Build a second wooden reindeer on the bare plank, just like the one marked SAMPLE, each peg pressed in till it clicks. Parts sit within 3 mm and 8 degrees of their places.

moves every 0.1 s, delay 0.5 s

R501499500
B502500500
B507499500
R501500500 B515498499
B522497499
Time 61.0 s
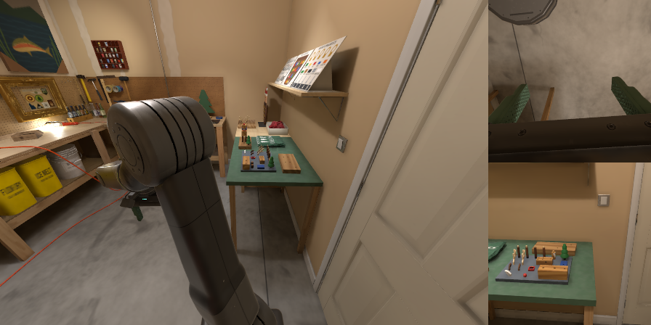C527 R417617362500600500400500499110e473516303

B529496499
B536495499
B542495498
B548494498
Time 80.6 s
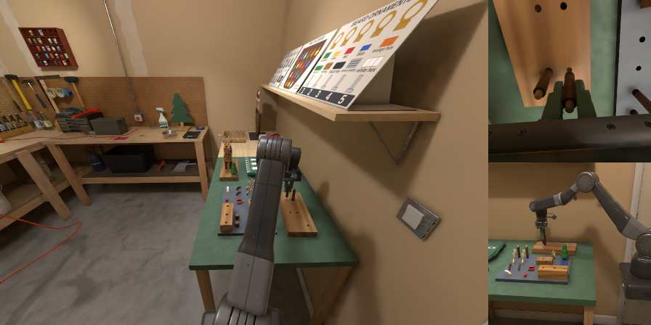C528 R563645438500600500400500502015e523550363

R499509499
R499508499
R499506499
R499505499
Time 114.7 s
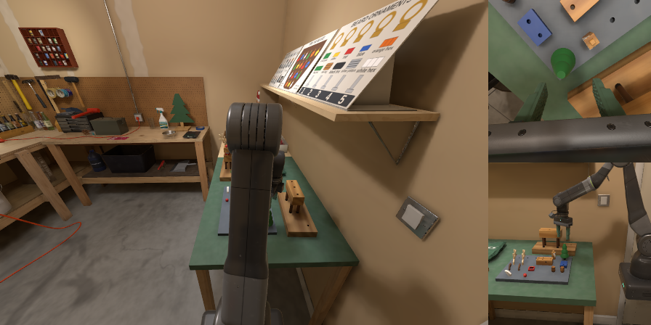C527 R531633397501600500550500587060e504520327

R500499499500500500500
R500500499
R499503499
R500507499
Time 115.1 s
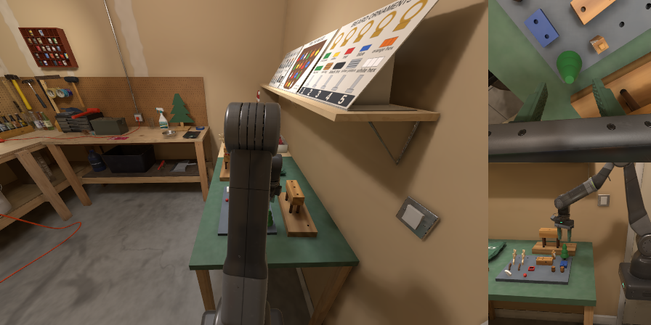C528 R530634396500600500549500587060e504520327

R500515499
R500522498
R500527499
R500528499
R500527499
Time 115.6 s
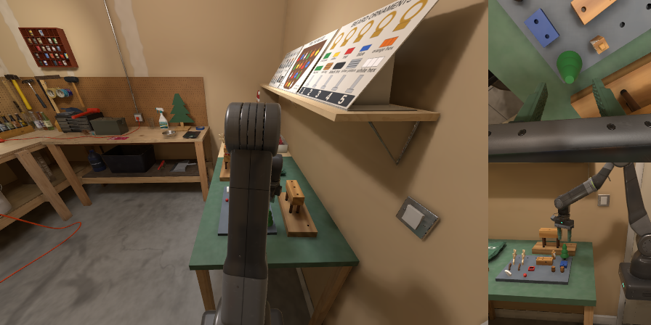C527 R530635396500600500549500587060e504520327

R500524499
R499517499
R499510498
hold
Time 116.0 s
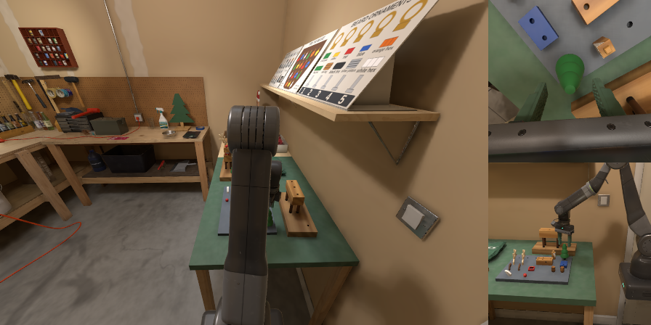C527 R530645396500600500549500587060e505524335

R500500499
R500499500500500500460
R500500499500500500460
R500499499500500500460
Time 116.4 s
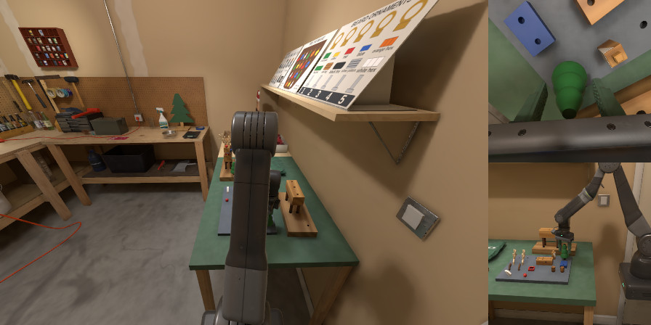C528 R530655396500600500549500587060e506527340

R500499499
R500499499500500500460
R499500499500500500490
R499500499500500500490
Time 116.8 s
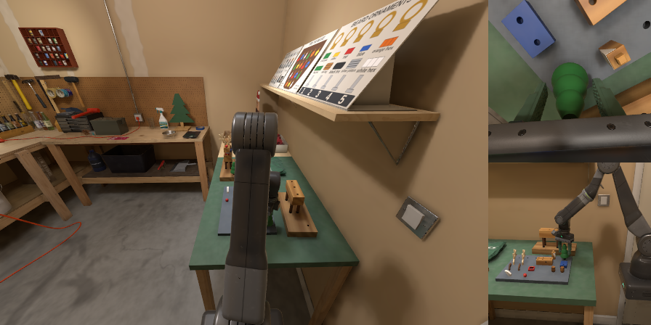C528 R530655396500600500549500587060e506527340

R499500499500500500490
hold
hold
hold
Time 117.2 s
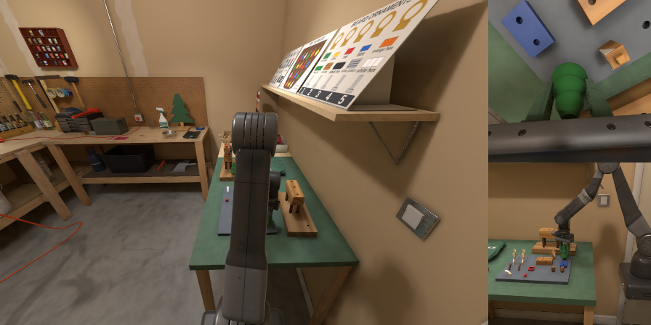C527 R530655396500600500549500587041e506527340

hold
R500494499
R501487498
R506477498500499500500
R514470498500498500500
R529473497500496500500
R543480495500494499500
R550488494500493499500
R552495493500493500500
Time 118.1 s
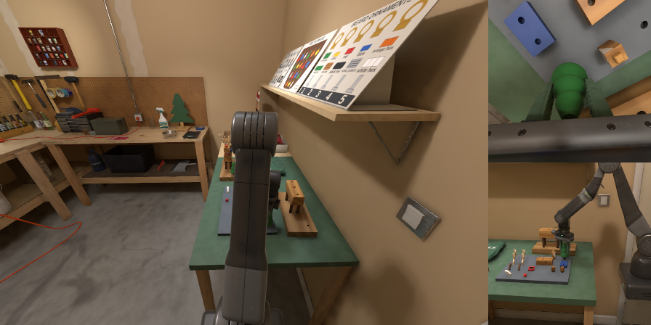C528 R530653396500600500549500587040e505526338

R552500493500493500500
R551501494500493499500
R547502494500493499500
R541503495500494500500
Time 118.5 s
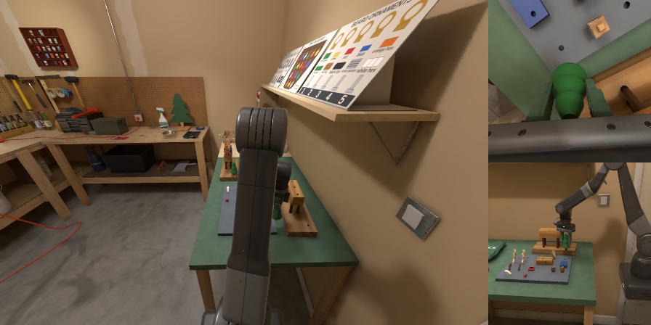C527 R542642395500600500543500590040e510523333

R529504496
R516504497500499499500
R506501498
hold
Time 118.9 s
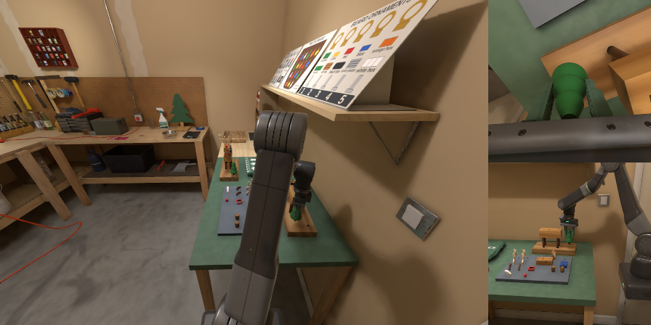C528 R565641392500600500533500594040e520526334

hold
R499503500
R499507500501500500500
R499510500
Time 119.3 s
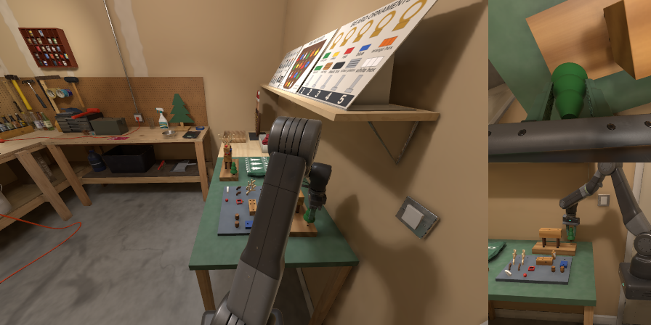C528 R579643390500600500528500596040e527529336

R499510499
R498509499
R499507499
R499506499
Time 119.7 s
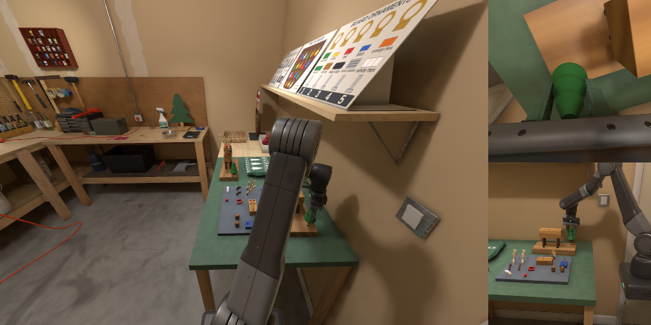C528 R579645390500600500528500596040e528530337

R499506499
R499507499
R499509499
R499510499
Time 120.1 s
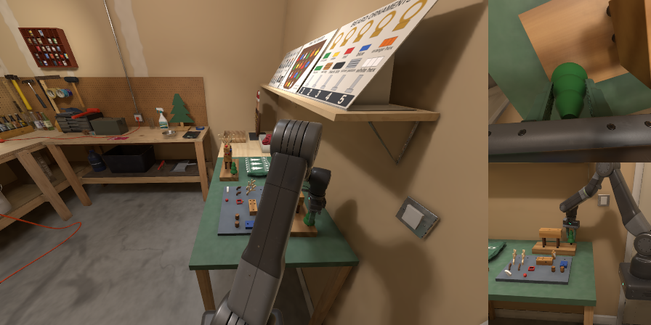C528 R579649391500600500528500596041e529531339

hold
hold
R499504499
R499500499500500501510
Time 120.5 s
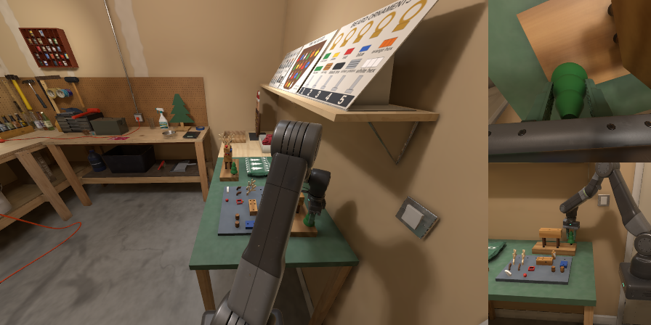C527 R579650391501600501528499596041e530532340

R499499499
R499499499500500500500
hold
hold
hold
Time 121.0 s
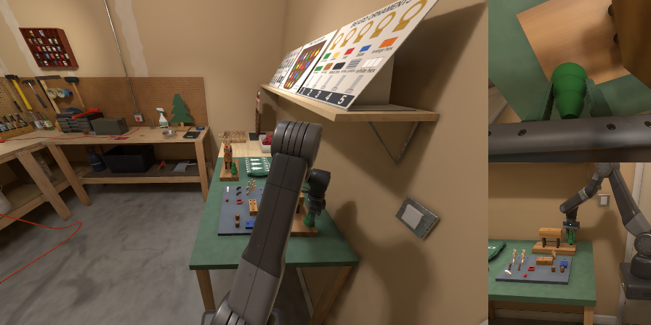C527 R579650391501600501528499596040e530532340

hold
hold
R499493499
R499486499
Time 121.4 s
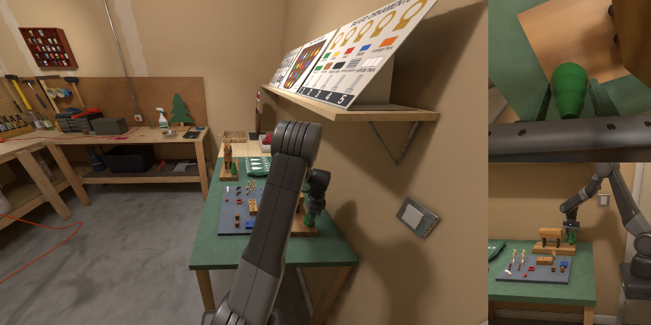C528 R579650390500600500528500596050e530532339

R499475499
R498465499
R494456501500498500500
R487454504500497500500
R476460509500496500500
R466469514500494500500
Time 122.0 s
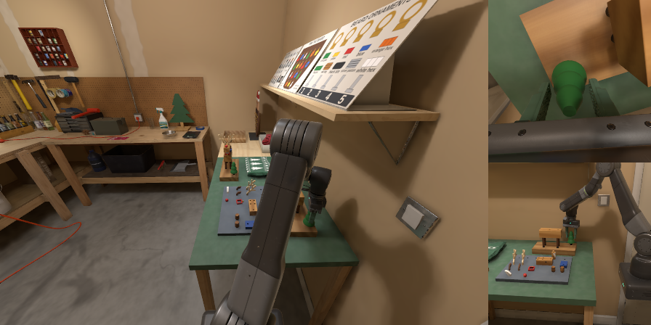C528 R579646390500600500528500596050e529531338

R459482518500493500500
R455493519500494500490
R454501520500494500500
R454506520500494500500
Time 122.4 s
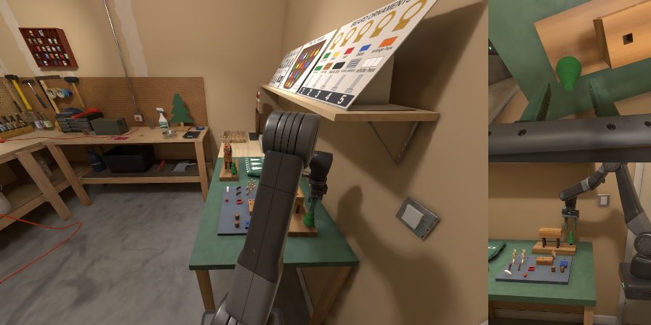C527 R575628392500600501525499597050e523525331

R455513519500494500500
R457518517500494501500
R462525516500494501500
R467531514500494500500
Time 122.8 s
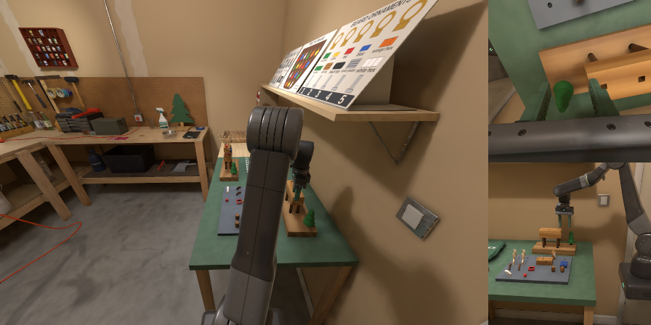C527 R558622401500600500515499599049e515522329

R477535509500494500500
R486534505501495500500
R494525502
R497515500
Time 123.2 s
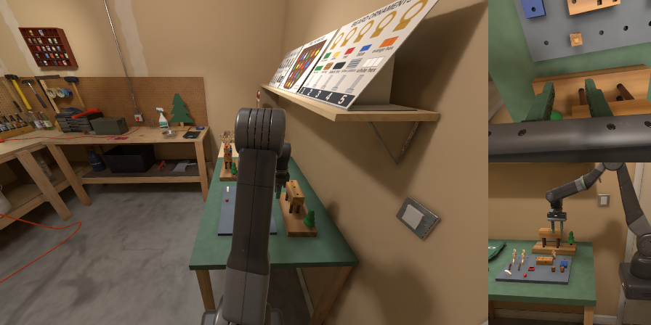C528 R539628409500600500506500600040e508524334

R499507499
hold
hold
hold
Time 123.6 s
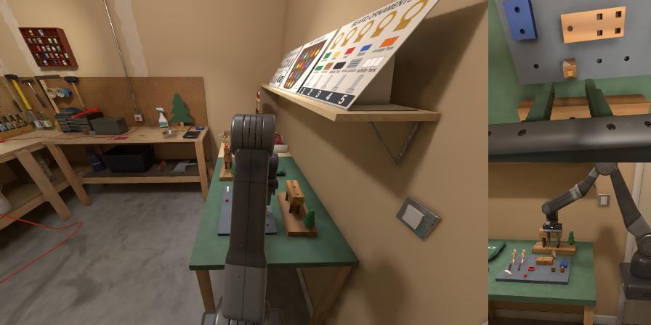C528 R530643413501600500498500600040e505529343

hold
R500499499
R501499499
hold
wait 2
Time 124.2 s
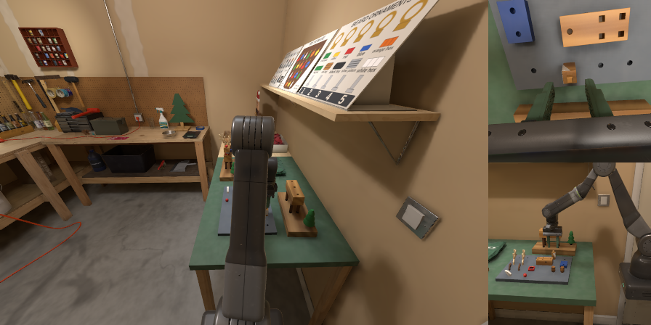C528 R530646414500600500498500600040e505530345

R500504499
R500509499
R500518499500500501500
R500525499
R500528499
R499527499
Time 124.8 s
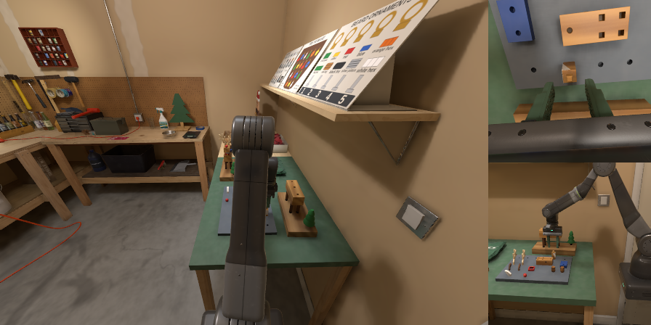C528 R530646413500600500498500600040e505530345

R499520499
R500512499
R500505499
hold
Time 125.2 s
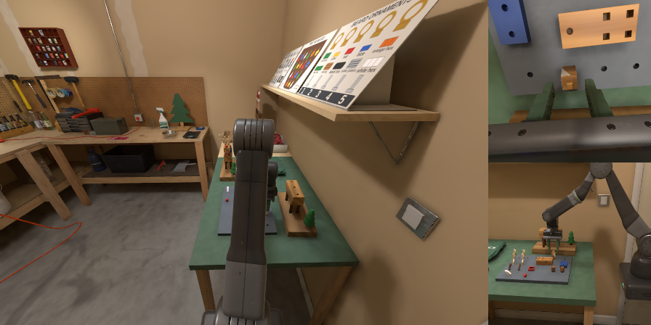C528 R530655414499600500498500600040e506534351

hold
R499499499500500500460
hold
R500499499
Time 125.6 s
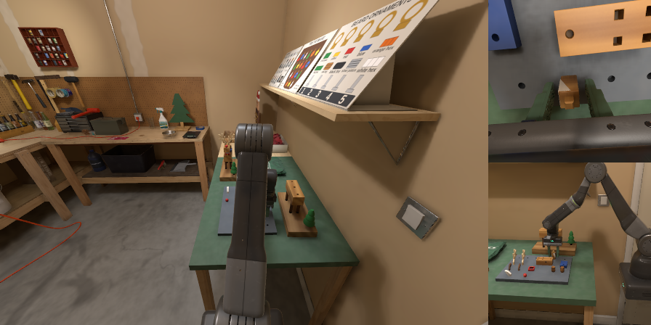C528 R530663413500600500498500600040e506537354

hold
hold
hold
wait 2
R500494499
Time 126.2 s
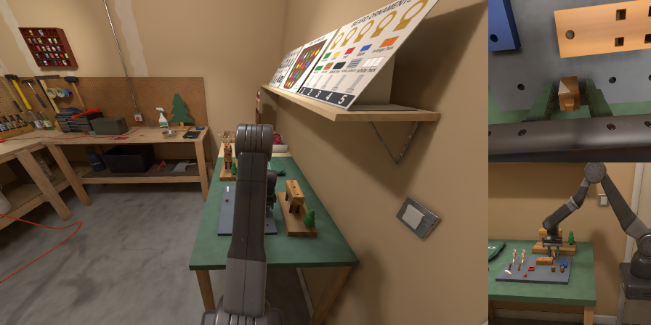C528 R530663413500600500498500600031e506537354

R500486499
R500475499
R500465500
R503455499
R508450499
R515450499500501500500
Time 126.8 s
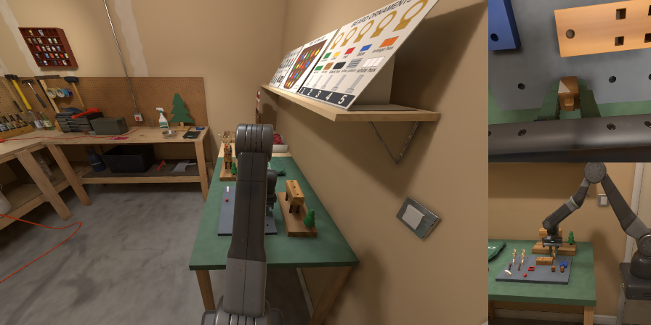C528 R530662413499600500498500600021e506536353

R523454498
R532460498499501500500
R539466498499501500500
R544472498500501500500
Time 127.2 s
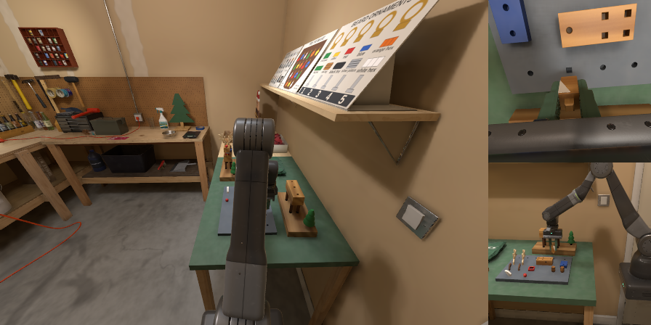C528 R531648413500600500498500600021e506531346

R547477497500501500500
R545485497500501499500
R540492498500501499500
R526500498
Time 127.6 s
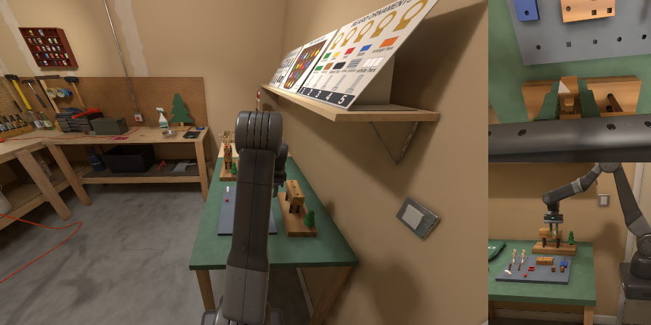C527 R541628413499600500500500600021e509526338

R513507498
R504505499
hold
hold
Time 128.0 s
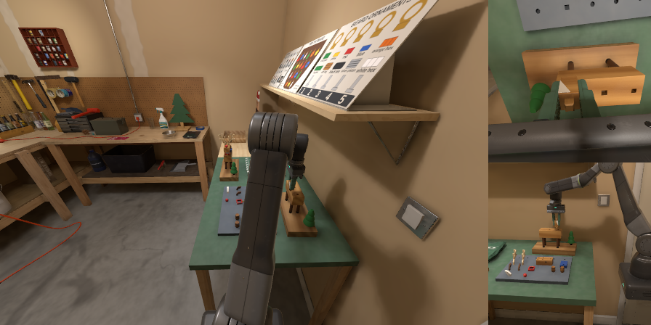C528 R562618412499600500501500600021e518528338

hold
hold
hold
R498499499
